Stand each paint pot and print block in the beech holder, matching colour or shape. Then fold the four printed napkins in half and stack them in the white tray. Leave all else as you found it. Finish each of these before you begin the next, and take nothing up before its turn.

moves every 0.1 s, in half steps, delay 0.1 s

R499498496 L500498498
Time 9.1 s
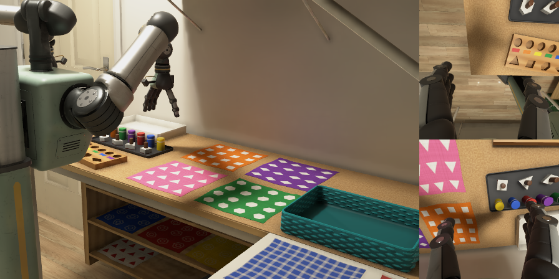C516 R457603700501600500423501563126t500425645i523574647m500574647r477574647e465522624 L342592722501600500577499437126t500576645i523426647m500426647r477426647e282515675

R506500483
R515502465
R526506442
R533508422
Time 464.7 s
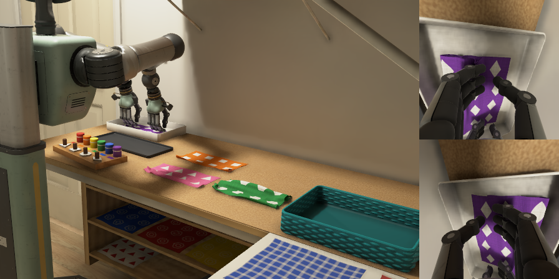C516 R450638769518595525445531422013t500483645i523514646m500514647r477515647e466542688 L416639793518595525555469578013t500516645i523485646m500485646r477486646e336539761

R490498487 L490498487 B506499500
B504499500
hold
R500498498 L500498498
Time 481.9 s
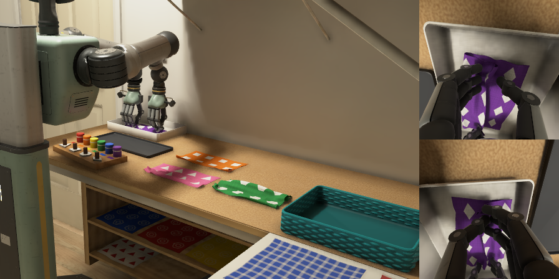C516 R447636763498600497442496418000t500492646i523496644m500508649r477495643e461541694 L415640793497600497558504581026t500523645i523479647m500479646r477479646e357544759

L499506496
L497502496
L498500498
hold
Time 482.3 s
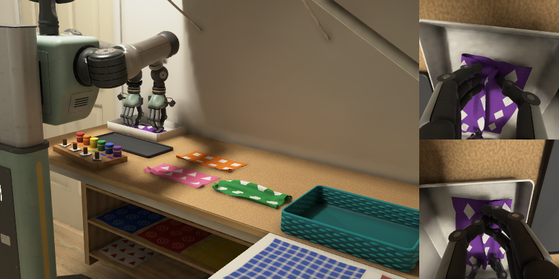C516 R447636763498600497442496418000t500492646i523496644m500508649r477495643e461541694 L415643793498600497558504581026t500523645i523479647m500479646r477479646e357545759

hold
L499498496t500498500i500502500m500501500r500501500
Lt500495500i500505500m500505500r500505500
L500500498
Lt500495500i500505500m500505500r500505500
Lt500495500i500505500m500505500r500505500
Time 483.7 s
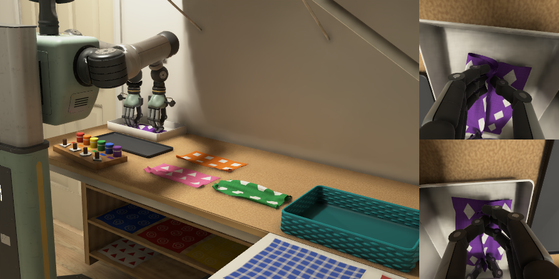C516 R447636763498600497442496418000t500492646i523496644m500508649r477495643e461541694 L415643793498600497558504581001t500510645i523493647m500492647r477493647e357545759

Lt500498499i500505500m500508499r500506500
Lt500492497i500503499m500506498r500503499
Lt500486493i500505497m500509495r500505497
Lt500481491i500507496m500511494r500506496
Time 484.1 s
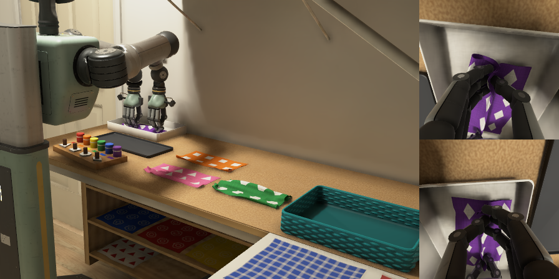C516 R447636763498600497442496418000t500492646i523496644m500508649r477495643e461541694 L415643793498600497558504581000t500511647i523499647m500493649r477499647e357545759

Lm500512495
hold
Li500501500r500503499
hold
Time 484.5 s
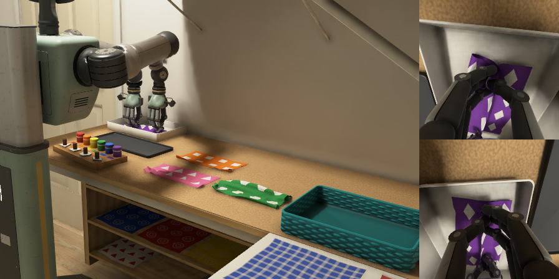C516 R447636763498600497442496418000t500492646i523496644m500508649r477495643e461541694 L415643793498600497558504581000t500508646i523504644m500491648r477502644e357545759

L500500498t500485493
hold
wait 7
R500496498 L497496494
R500494498 L495490493502500498500
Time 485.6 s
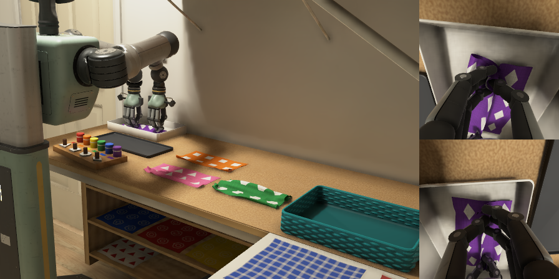C516 R447636763498600497442496418000t500492646i523496644m500508649r477495643e461541694 L415643793498600497558504581000t500507646i523504644m500491648r477502645e357545758

R502492498502500498500 L495484491
R500492498 L492478489502500498500
R500492500502502498500 L492476487
R502492500 L492478487502500500500
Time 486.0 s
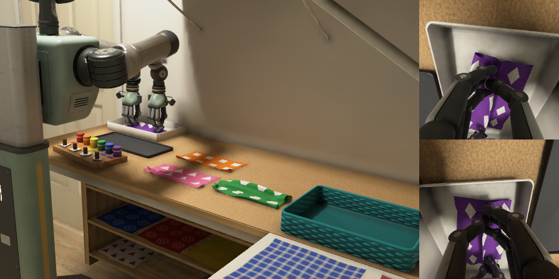C516 R447635763499600498442498418000t500492646i523496644m500508649r477495643e461540694 L414640792499600498558502581000t500506645i523504644m500490649r477503644e353543760

R502492500502500500500 L494480487502500500500
R502492498 L494478487
R500490498502500498500 L492478487502500498500
R499488496504500497500 L492480487
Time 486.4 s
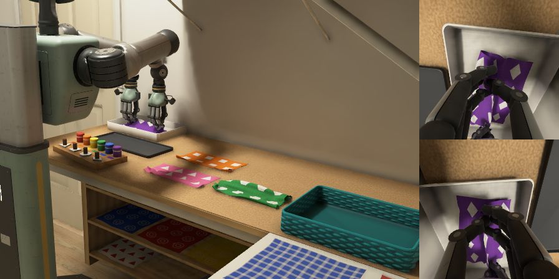C516 R447633764499600499442499419000t500492646i523496644m500508649r477495643e461539694 L413635789499600499558501581000t500504644i523504644m500488650r477504644e350540761

R497484494 L492478489502500498500
R497482492504500497500 L492478489504500497500
R495482491 L492480489
R495482491502500498500 L495482491502500498500
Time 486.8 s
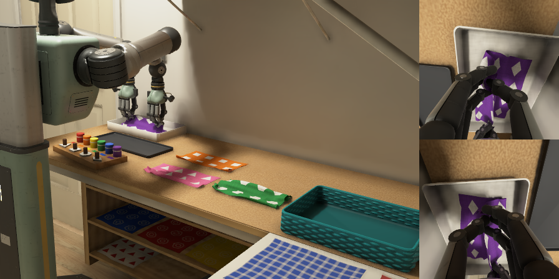C516 R446630763501600502442502418000t500492646i523496644m500508649r477495643e463537692 L411631787501600501558498581000t500503644i523504644m500488650r477504644e345537762

R497484492 L497484492
R497490492502500500500 L497490494502500500500
hold
hold
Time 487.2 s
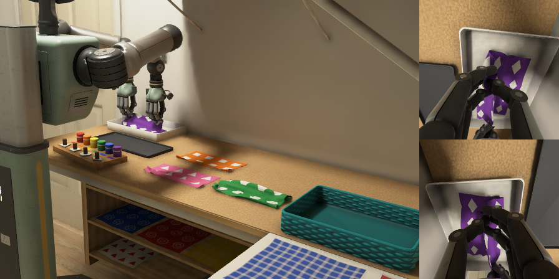C516 R446628762502600503442503419000t500492646i523496644m500508649r477495643e464534691 L411629786502600503558497581000t500503644i523504644m500488650r477504644e342535762

hold
R499496496 L502494502
R502492498 L505490505
R502488498502500500500 L507488509502500498500
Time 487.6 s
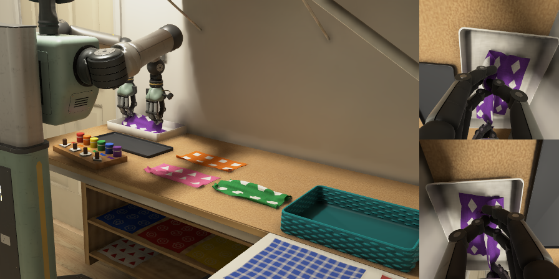C516 R446627762502600503442503418000t500492646i523496644m500508649r477495643e464534691 L411628787502600503558497581000t500503644i523504644m500488650r477504644e343535762

R502486498502500498500 L508488511
R504488499502500498500 L510488515502500500500
R506492501 L512494514504500499500
R509502505502500500500 L514502514
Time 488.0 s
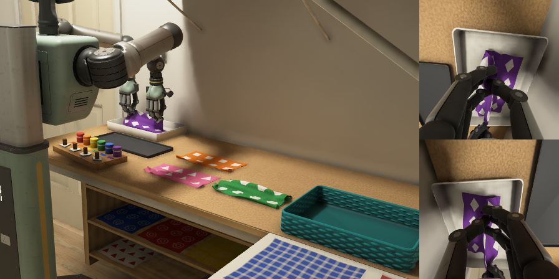C516 R446625762503600504442505418000t500492646i523496644m500508649r477495643e464533691 L413626790503600504558495581000t500503644i523504644m500488650r477504644e344534761

R509508507 L512506514
R509512507502500498500 L512510512
R509512507 L512512510502498498500
R509512507 L510512511
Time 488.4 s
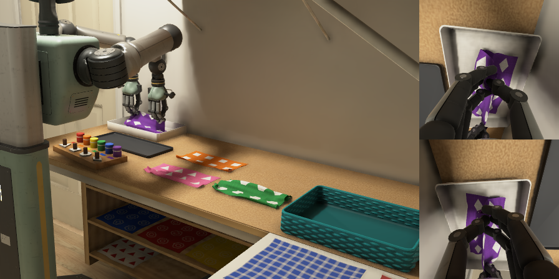C516 R448627764504600505442506419000t500492646i523496644m500508649r477495643e464534691 L416628794503600505558494581000t500503644i523504644m500488650r477503644e348536760

R509512507502500500500 L510510513
R509512507 L512512510
R511514506 L512514510502500500500
R511514506 L512514510
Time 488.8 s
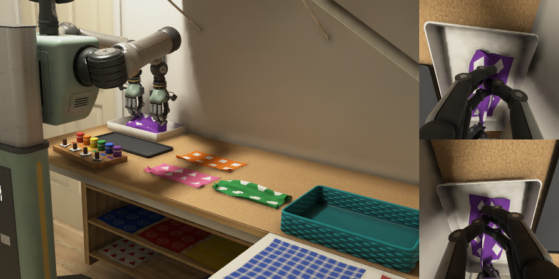C516 R450630767504600506442507418000t500492646i523496644m500508649r477495643e463536692 L419631797504600505557493582000t500503644i523504644m500488650r477503644e352538760

R509514507502500498500 L509514509
R509514509 L507514509502500498500
R509516509 L509514509
R509514507 L509512509
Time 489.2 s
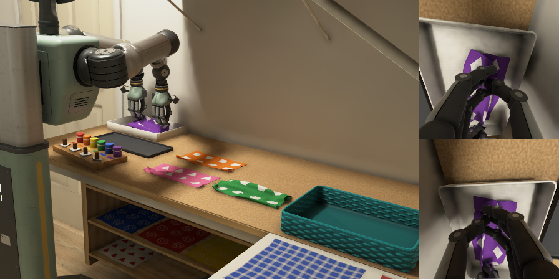C516 R453634769505600506443508418000t500492646i523496644m500508649r477495643e461539694 L421635799505600506558492581000t500503644i523504644m500488650r477503644e355541759

R509512505502500500500 L507512505
R507508503 L505508503502500500500
R504506501 L502504502
L500502500
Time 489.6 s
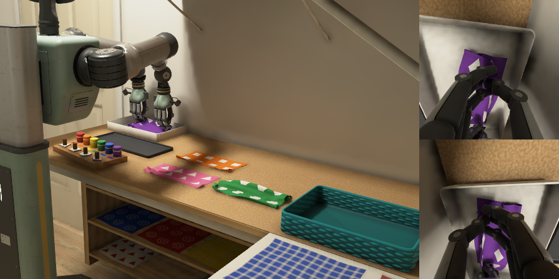C516 R454637771505600507443508418000t500492646i523496644m500508649r477495643e460542695 L423637801505600507558491581000t500503644i523504644m500488650r477503644e358543758

hold
hold
hold
R499492492 L497492494
R494488489 L493486491
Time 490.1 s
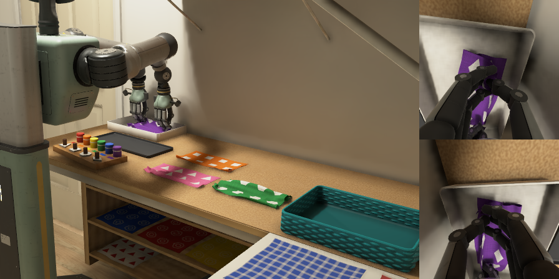C516 R454637771505600507443509418000t500492646i523496644m500508649r477495643e459542695 L423638801505600507558491581000t500503644i523504644m500488650r477503644e359544758

R490482485 L488480486
R488480484 L486480484498500500500
R488478484498502500500 L486478484498500502500
R488478484 L488478484
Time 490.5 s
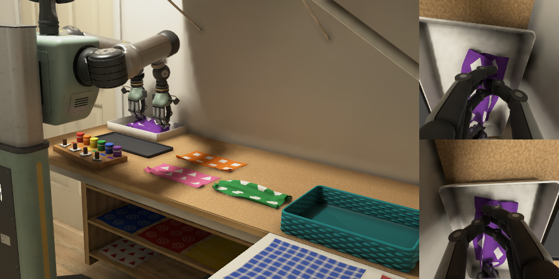C516 R452634769505600507443509419000t500492646i523496644m500508649r477495643e462539694 L421635799505600507558491581000t500503644i523504644m500488650r477503644e355541759

R488480484498500502500 L486480484
R488482484 L483482482498500500500
R488482484 L483482480
R490482483498500500500 L483482480
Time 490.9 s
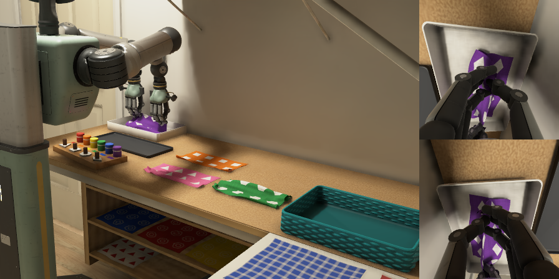C516 R450630766504600506442507419000t500492646i523496644m500508649r477495643e463536692 L418630796504600506558493581000t500503644i523504644m500488650r477503644e351538760

R488484484 L485482480498498502500e492486499
R488484484 L483484482e494486499
R490486483498500502500 L483486480
R488488484 L483488480
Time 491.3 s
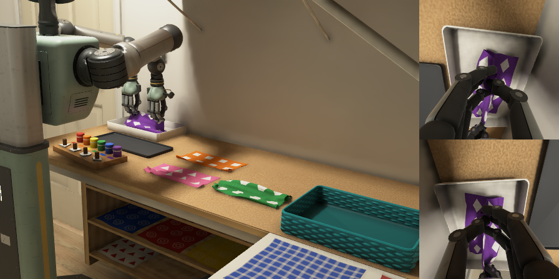C516 R447626763504600505442506419000t500492646i523496644m500508649r477495643e465534691 L415627792504600505557494582000t500503644i523504644m500488650r477503644e346535761

R485496482 L483494480498500500500
R483502480 L483502480
R485510480 L485510482
R487514482 L488514484
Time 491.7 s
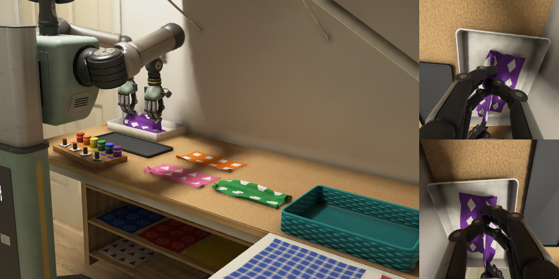C516 R444625760503600504442505419000t500492646i523496644m500508649r477495643e467533689 L411626788503600504558495582000t500503644i523504644m500488650r477503644e342534762

R490518483 L490516487
R492518489e498504502 L495516493
R495514493e495504505 L497514494
R497508494 L497510494
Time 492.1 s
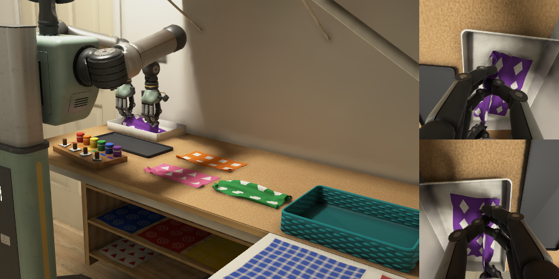C516 R442629757503600504442505419000t500492646i523496644m500508649r477495643e468534689 L409630786503600504558495582000t500503644i523504644m500488650r477503644e339536762

R499504494 L497504496
hold
hold
hold
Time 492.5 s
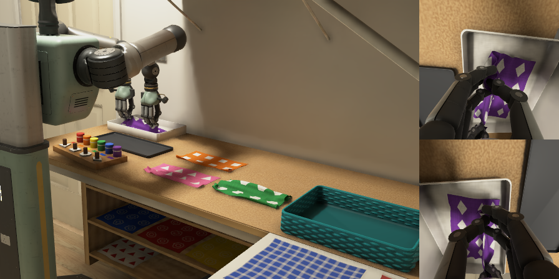C516 R441631756503600504442505419000t500492646i523496644m500508649r477495643e468535689 L409632786503600504558495582000t500503644i523504644m500488650r477503644e339536763

R504500501 L504498501
R507502505 L507500507
R509502507 L510502511502500500500
R511502508502500498500 L512502512
R511502508 L514502512
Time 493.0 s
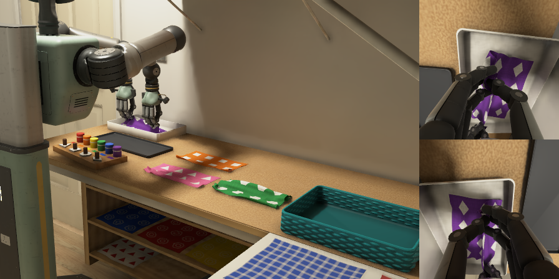C516 R442631758503600504442505419000t500492646i523496644m500508649r477495643e467535690 L410632787503600505558494582000t500503644i523504644m500488650r477503644e341537762

R512502510 L514502512
R514504510502500500500 L512504512502500500500
R514504510 L512504512
R514504510 L512504512502500498500
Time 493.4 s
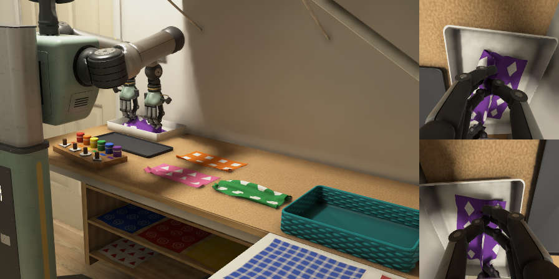C516 R445632761504600505442506419000t500492646i523496644m500508649r477495643e466536691 L413633791504600505558494581000t500503644i523504644m500488650r477503644e345538762

R512504510 L512504512
R512506510 L512506512
R512508510502500498500 L514506512
R514508510 L514506512502500500500
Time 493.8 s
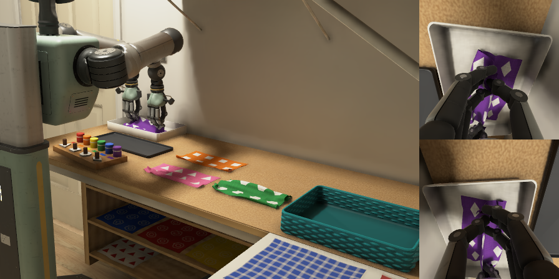C516 R448634764504600505442507419000t500492646i523496644m500508649r477495643e465538692 L416635794504600506558493581000t500503644i523504644m500488650r477503644e348539761

R514508510 L512506510
R514506510 L512508510
R512506510502500500500 L510508511
R511508508 L510506511
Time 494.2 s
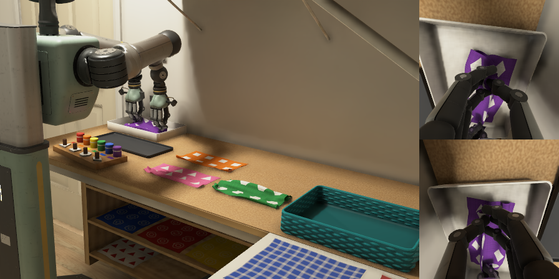C516 R451636767505600506442508419000t500492646i523496644m500508649r477495643e463540693 L419637797505600506558492581000t500503644i523504644m500488650r477503644e353541760

R509506507 L509504509502500498500
R507504505 L507504505
R505502503 L505502503
hold
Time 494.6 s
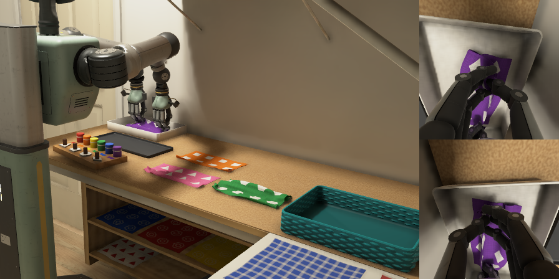C516 R453637769505600507443508418000t500492646i523496644m500508649r477495643e461542694 L421638799505600507558491581000t500503644i523504644m500488650r477503644e356543759

L500498498
hold
hold
R499490494502502498500 L495492497502500500500
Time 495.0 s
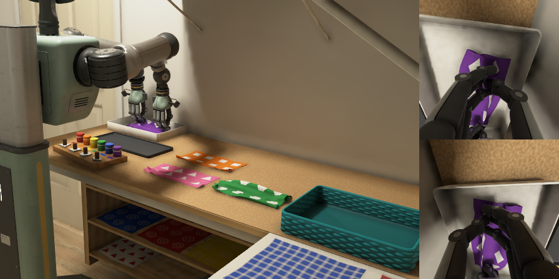C516 R453638770505600507443508419000t500492646i523496644m500508649r477495643e461542694 L422638800505600507558491581000t500503644i523504644m500488650r477503644e356543759

R497484492504500497500 L495484493
R492476489504500497500 L492474489504500497500
R492472487504500497500 L490470487506500497500
R490468487506500497500 L488468488506500497500
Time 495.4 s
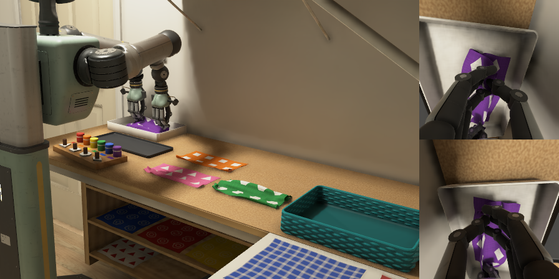C516 R452634769507599509442511419000t500492646i523496644m500508649r477495643e463539693 L421635799507599509558489581000t500503644i523504644m500488650r477503644e353541760

R492468487506500497500 L490470487503498495500
R492470487504500497500 L490470489503500495500
R492470489503500495500 L490470489504500497500
R490470487503500495500 L490468487504500497500
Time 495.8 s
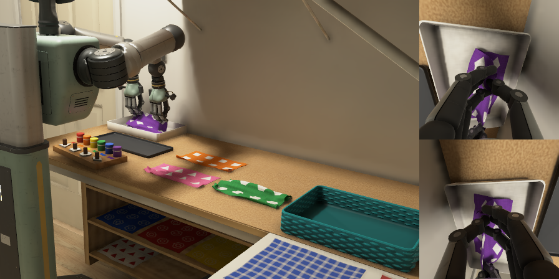C516 R450627767509599513443515419000t500492646i523496644m500508649r477495643e466534690 L419628797509599513557484580000t500503644i523504644m500488650r477503644e346537761

R490470487506500497500 L490468487506500497500
R492470489506500497500 L490470489506500497500
R492470489 L490470489504500497500
R492470489502500498500 L492470489504500497500
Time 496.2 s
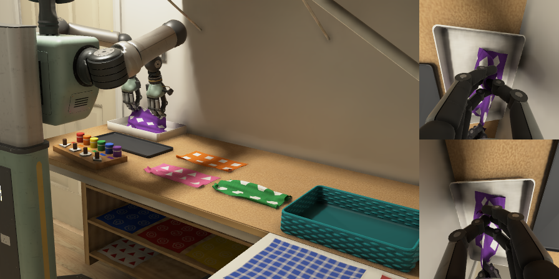C516 R448621764511598516443520420000t500492646i523496644m500508649r477495643e468530688 L417622794511598516557480580000t500503644i523504644m500488650r477503644e341533762

R494476489504500497500 L493476491504500497500
R495480493 L495480493
R497486494 L495486493e500492498
Le502492498
